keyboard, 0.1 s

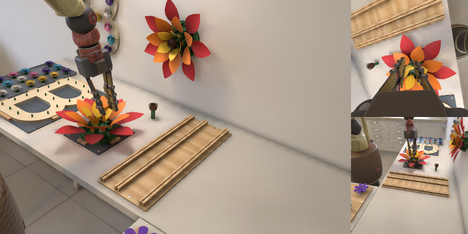R -185 526 929, 21 98 1, -75 17 -64, 26. Base. Camera 647, 3 51 86, 100 -6 0

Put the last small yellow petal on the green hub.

> x1
